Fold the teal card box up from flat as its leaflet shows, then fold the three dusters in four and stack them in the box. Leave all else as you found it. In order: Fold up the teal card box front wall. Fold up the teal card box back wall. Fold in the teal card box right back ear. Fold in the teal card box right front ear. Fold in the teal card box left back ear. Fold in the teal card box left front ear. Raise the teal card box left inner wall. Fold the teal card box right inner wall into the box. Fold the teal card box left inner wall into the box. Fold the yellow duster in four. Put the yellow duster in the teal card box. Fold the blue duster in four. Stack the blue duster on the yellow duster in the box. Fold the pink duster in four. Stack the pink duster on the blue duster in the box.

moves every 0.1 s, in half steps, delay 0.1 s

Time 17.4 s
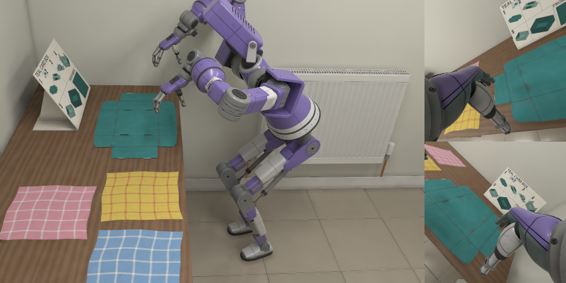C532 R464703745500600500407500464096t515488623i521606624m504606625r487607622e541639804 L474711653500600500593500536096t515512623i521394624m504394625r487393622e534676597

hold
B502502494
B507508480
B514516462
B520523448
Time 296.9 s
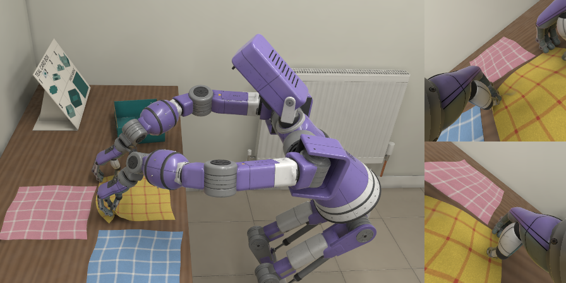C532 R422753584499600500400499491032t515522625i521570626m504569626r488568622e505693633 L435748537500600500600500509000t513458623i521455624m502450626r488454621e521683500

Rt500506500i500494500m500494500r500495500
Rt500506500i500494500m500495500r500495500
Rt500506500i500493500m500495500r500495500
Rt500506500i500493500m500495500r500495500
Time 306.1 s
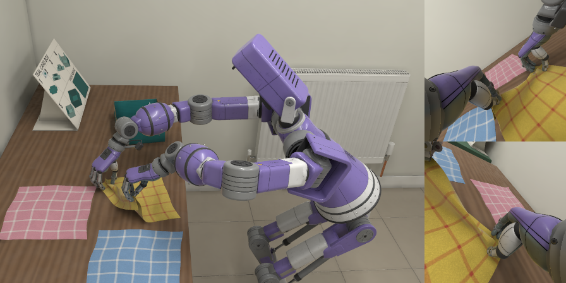C532 R423753575499600500427499431025t515524624i521564626m504563625r487563622e505699626 L452733538474597497596526510000t513458623i521455624m502450626r488454621e533672484

Rt500506500i500494500m500495500r500495500
Rt500506500i500494500m500495500r500495500
Rt500507500i500494500m500495500r500495500
Rt501507500i500493500m500495500r500495500
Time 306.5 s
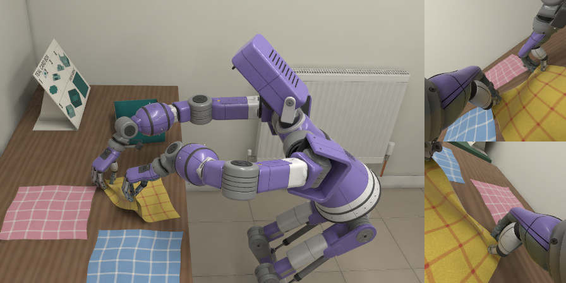C532 R423753575499600500427499431014t514528625i521558626m504557625r487556622e505699626 L452733538474597497596526510000t513458623i521455624m502450626r488454621e533672484

R500508500t501507499i500493499m500495500r500495500
Rt501507499i500492498m500495500r500495500
Rt500507500m500495500r500495500
Ri500496499m500495500
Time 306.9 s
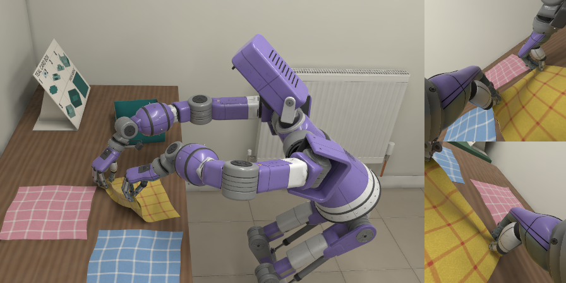C532 R423753575499600499427499431001t515535625i521550625m504551626r487550622e505699626 L452733538475597497596526510000t513458623i521455624m502450626r488454621e533672484

Rt501508498i499496499m500497499
R500510500t502521492i498487495m501492496
Rt504533485i497481491m501489494
Rt505536483i498480490m501488494
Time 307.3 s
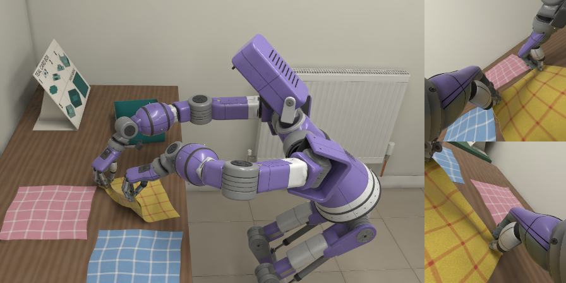C532 R423753575499600499427499431000t514535625i521549625m504550626r487547622e505699626 L452733538474597497596526510000t513458623i521455624m502450626r488454621e533672484

hold
hold
hold
hold
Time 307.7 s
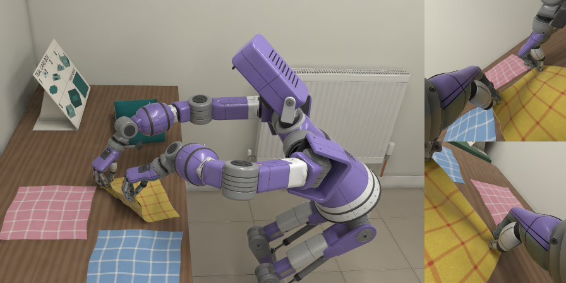C532 R423753575499600500427499431000t516536625i521549625m508549626r487547622e505699626 L452733538474597497596526510000t513458623i521455624m502450626r488454621e533672484

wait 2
R504504501500502497500
R506498502498504499500
R509488504499506502500
R511478506499508502500
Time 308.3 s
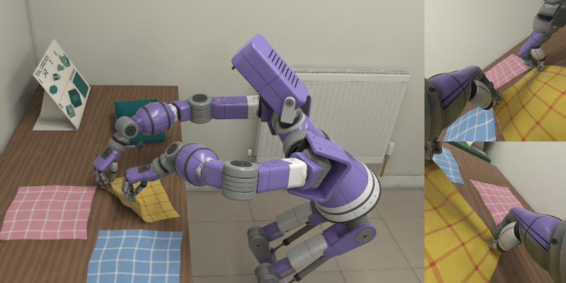C532 R424752575499600499426499433000t516536625i521549625m508549626r487547622e505697630 L452733538475597497596526510000t513458623i521455624m502450626r488454621e533672484

R515472506498512503500
R515474506496514505500
R517478510496516505500
R519478512495516504500
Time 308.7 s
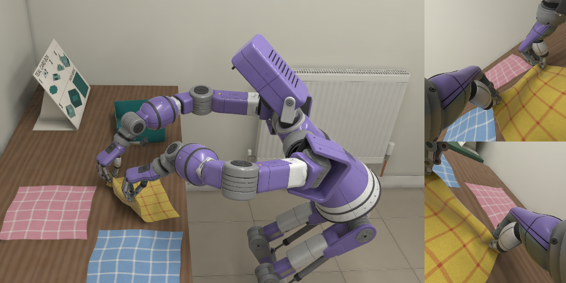C532 R426747576496600498420495440000t516536625i521549625m508549626r487547622e505694637 L452733538475597497596526510000t513458623i521455624m502450626r488454621e533672484

R520478513495518506500
R520480513495520506500
R522482511495520506500
R523484512495518506500
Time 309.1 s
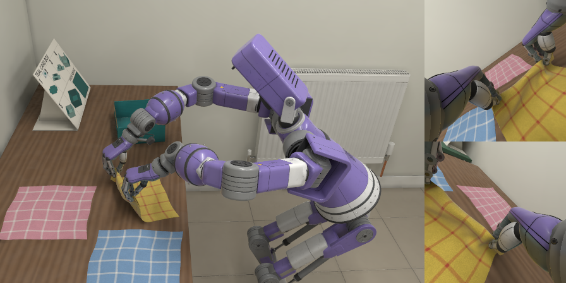C532 R431742579490599495412489453000t516536625i521549625m508550626r487547622e508688648 L452733538475597497596526510000t513458623i521455624m502450626r488454621e533672484

R522484514495518506500e513476532
R522484514495518506500
R523484512497518508500
R526486512498516506500
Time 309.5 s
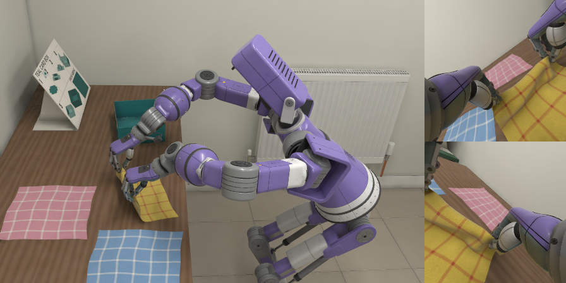C532 R435739582484598493408482465000t515536625i521549625m508550626r487547622e510684654 L452733538475597497596526510000t513458623i521455624m502450626r488454621e533672484

R526488512498516506500
R524488511498516506500
R518490509498512506500
R514492505499508504500
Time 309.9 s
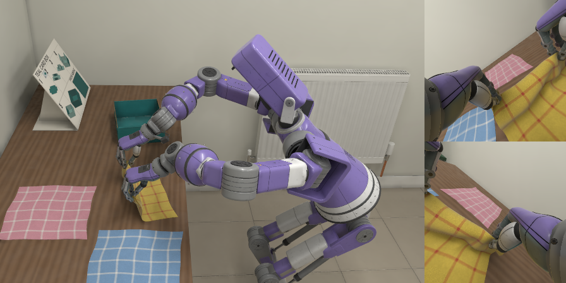C532 R440736584478597494406478475000t515536625i521549625m508550626r487547622e512683658 L452733538475597497596526510000t513458623i521455624m502450626r488454621e533672484

R508496503
R503500502500502500500
hold
hold
hold
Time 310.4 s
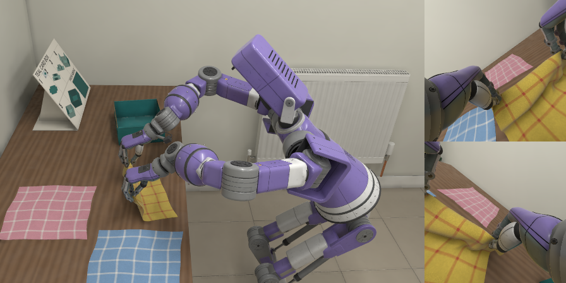C532 R441736585477597494405477477000t515536625i521548625m508550626r487547622e512683659 L452733538475597497596526510000t513458623i521455624m502450626r488454621e533672484

hold
R504500501499500504500 L507500500499500504500
R512502501498498509500 L515500504498498506500
R520502503498496513500 L524502505498496509500
R526502505496496515500 L530504507499496512500
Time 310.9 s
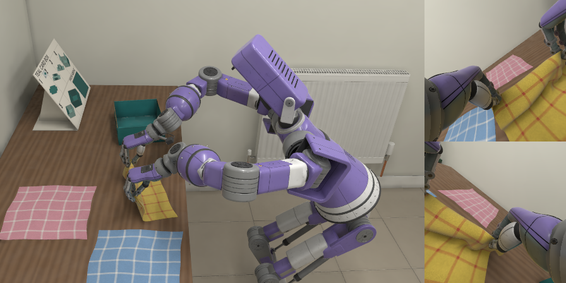C532 R443736585473596493407473477000t515536625i521548625m508550626r487547622e513684660 L454733539472596496595529510000t513458623i521455624m502450626r488454621e533672483

R528504506496498515500 L532506507499496512500
R526504505498498513500e512510521 L532506507499496512500
R525506504499496512500e510508517 L532510507499494512500
R525510506497496510500e512514521 L532512507497494510500
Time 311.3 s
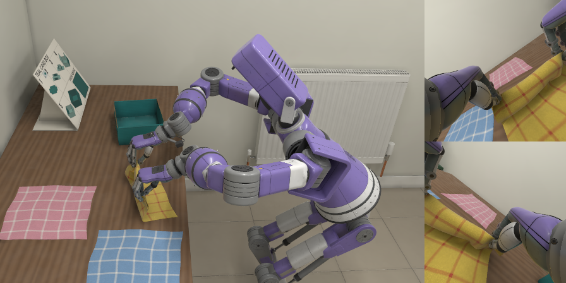C532 R448736586464593490411462475000t515536625i521548625m508550626r487547622e515687666 L460734540463593495592537513000t513458623i521455624m502450626r488454621e534674482

R525514506497496508500e512516521 L530514507498496509500
R521514506497498508500 L528514506500496507500
R519516504498498506500 L526518505500496507500e492508507
R519518504498498506500 L526520505497496508500
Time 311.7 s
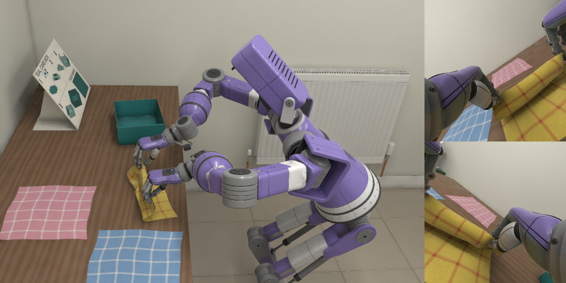C532 R453739587458590488414456474000t515536625i521548625m508550626r487547622e518691670 L467737541457590492588544516000t513457623i521455624m502450626r488454621e533677482

R519518504498498509500 L525522506497496508500
R519520504498498509500 L524524505500496507500
R516520505498498506500 L522524504500496507500
R515520504498498506500 L519526504498496506500
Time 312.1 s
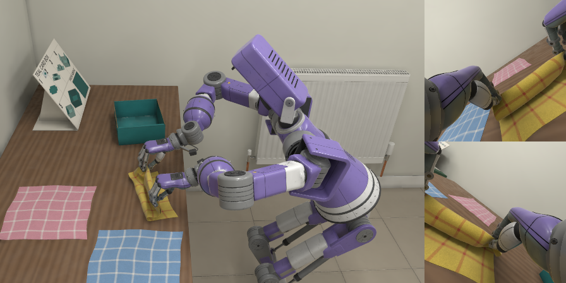C532 R457743588453587486417451474000t515536625i521548625m508550626r487547622e520695673 L472742542452587490585549518000t513457623i521455624m501450626r488454621e530681484

R513522502498498506500 L516528505498496506500
R513522502498498506500 L515528504498498506500e488520513
R510520503 L513522502499498504500e489512514
R506514502499500502500 L509516502e494512508
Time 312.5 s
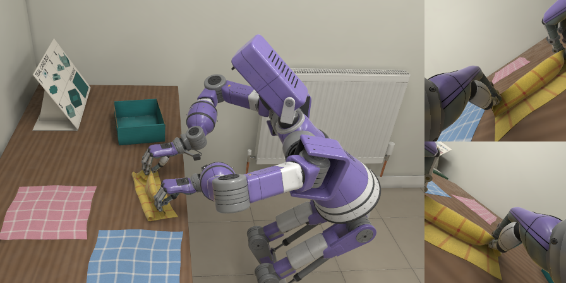C532 R459747589450585484419448473000t515536625i521548625m508550627r487547622e521700674 L475747543449585488583553519000t513457623i521455624m501450626r488454621e528685487

R503506500499500502500 L504508501499498502500e495508506
hold
R500502500
L500500500
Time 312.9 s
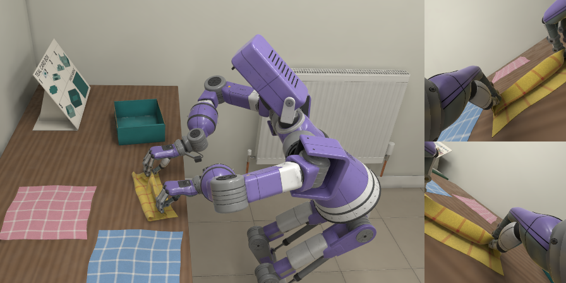C532 R459748589450585484420447473000t515536625i521548625m508550627r487547622e521700674 L476748543448585487582553520000t513457623i521455624m501450626r488454621e527686487

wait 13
R496500499499500502500 L497500498500500503500
R492498497498500506500 L492500497499500504500
R486498495497500508500 L488498496497500508500
R482498494497498510500 L486498495497502510500
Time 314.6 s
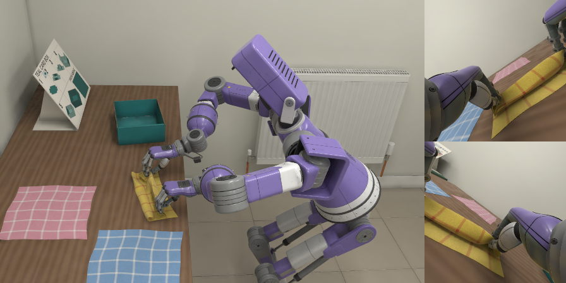C532 R458748588447583483421444474000t515536625i521548625m508550627r487547622e521701674 L474748543446583487581556519000t513457623i521455624m501450626r488454621e527687487

R479498494496498512500e496506495 L485498494499502512500
R479498494496500512500 L482498494499500512500
R480496493496500512500 L484498495497500510500
R480498493496500512500 L484498495496500512500e499518502
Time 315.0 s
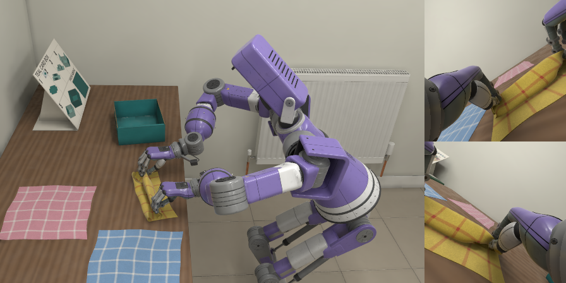C532 R453747587440578480426437475000t515536625i521548625m508550627r487547622e520703672 L471747541439578486576562518000t513457623i521455624m501450626r488454621e527688488

R485498494496500509500 L486498495497500510500e502518494
R488498496498500506500 L491500496500500507500e504518491
hold
R497500500499500502500
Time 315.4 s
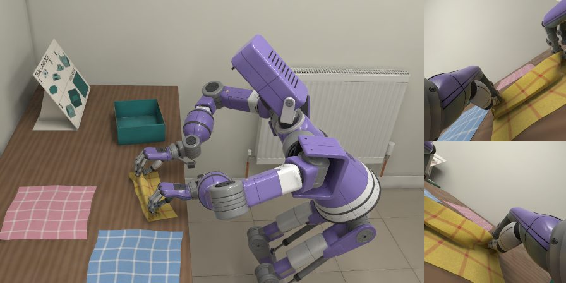C532 R451747586437575479429433476000t515536625i521548625m508550627r487547622e520705671 L468747541435575485573567517000t513457623i521455624m501450626r488454621e527692487

L500498500
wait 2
Rt504535483 Lt506472486i497516492r500499500
Rt502522491i499493497m496498497r499509502 Lt504486494i499504498m502502498r500495501
Rt500494499i501519503m496517500r498524502 Lt503512501i501481503m501483501r497473503
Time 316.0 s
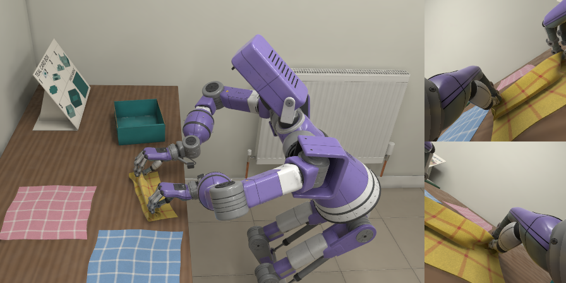C532 R450747586437574479430433476000t515536625i521548625m508550627r487547622e520705671 L468747541435575485573567517000t513457623i521455624m501450626r488453621e527692486

Rt500474500i500536502m499531500r500531500 Lt502529502i500463502m502467500r498466501
Rt500467501i500530500m499532500r500528499 Lt502535502i502466501m501472500r500469499
Rt500477500i499515498m499519499r502515498 Li499480499m502486499r502484498
Rt500492499i500507498m499508499r501508499 Lt500511499i499492498m501493499
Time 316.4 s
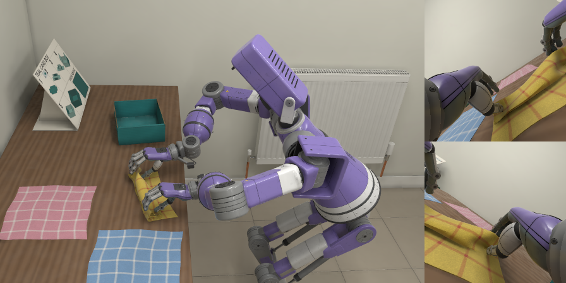C532 R450747586437574479430433476055t515511625i521581627m505581626r486582623e520705671 L468747541435575485573567517052t515486625i523419627m503420626r486417623e527692486

Rr501503499
Lt500504499
Rt500498500 Lt500504499
Lt500505500
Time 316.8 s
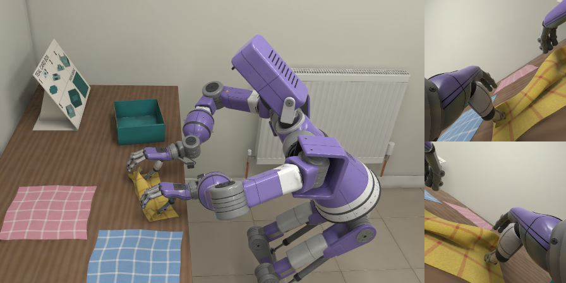C532 R450747586437574479430433476062t515509624i521586626m504586626r488586622e520705671 L468747541435575485573567517061t515490624i521414625m504415625r487414622e527692486

hold
hold
Lt500505500
Rt500498500
hold
Rt500497500
Lt500506500
hold
hold
hold
hold
Lt500506500
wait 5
Rt500496500 Lt500507499
Rt500496499
hold
hold
Rt500497500
hold
hold
R503490500501500496500t500506501i500495500m500494500r500494500 L500492500501498496500t500497501i500507501m500506500r500505500
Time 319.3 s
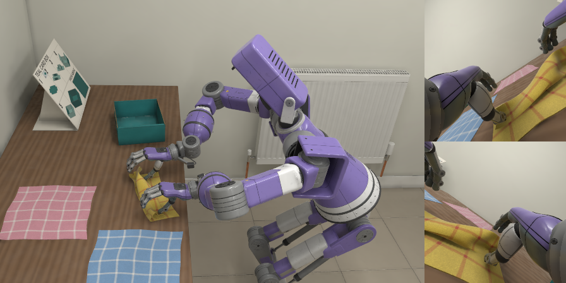C532 R450747586437574479430433476063t515508624i521586626m504586626r488586622e520705671 L468746541435574485573567517063t515492624i521414625m504415625r487414622e527691486

R503476500504500491500t500512501i500489500m500489500r500489500 L500478500503498490500t500490501i500512501m500511500r500511500
R504462501506502482500t500506500i500498500m500499500r500495500 L503466500503496482500t500489500i500505500m500505500
R510458503509502474500t501516498i500493499m500497499r500496500 L507460500506496475500t500491500i500505500m500505500
R514462505510500470500t500501500i500496500m500496500r500497500e497434500 L512464504508496469500t500496499i500507499m500504499r500507500e512456491
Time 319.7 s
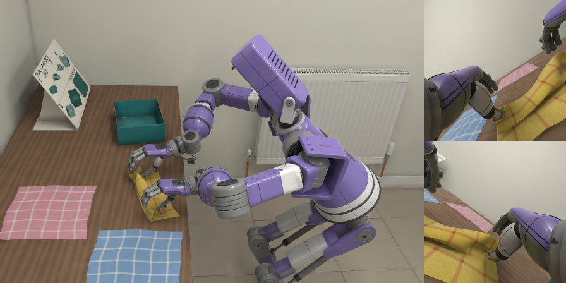C532 R452742586444581481423441475048t515516624i521579626m504580626r488578622e519698672 L469742541443581485578559520046t515483625i521423626m504423626r487424622e529686484

R514472508511500468500t500501500m500495500e498434499 L514472505510494467500t500501500i500503500m500502500r500501500
R513480512511500466500t500501500i500498500m500499500 L517480508508494466500t500496499i500503499m500502499
R514484515511500466500t501514498i500493499m500497499 L517484508508496466500t500499500i500498500m500500501
R514490515511500466500t500499500i500500499m500499500 L515492506510496467500
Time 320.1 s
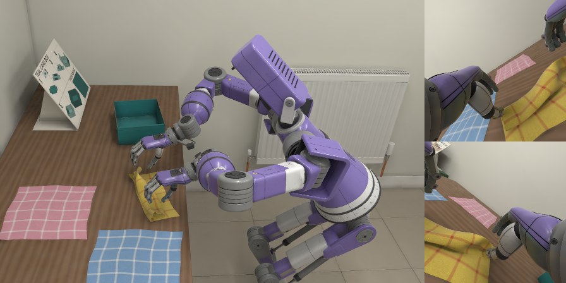C532 R455737588464592488412462471038t515522624i521574625m504576625r488575622e519686672 L473737542464593489589538526038t515480624i521428625m504426625r487426622e531679483

R513494512512500467500i500502500 L515496506511496466500
R513504510512500467500 L515504504511496466500m500500499
R513510510510500467500e493474480 L513510502510498467500m500500499e504492498
R510512507508500473500 L509514502508498473500e502494497
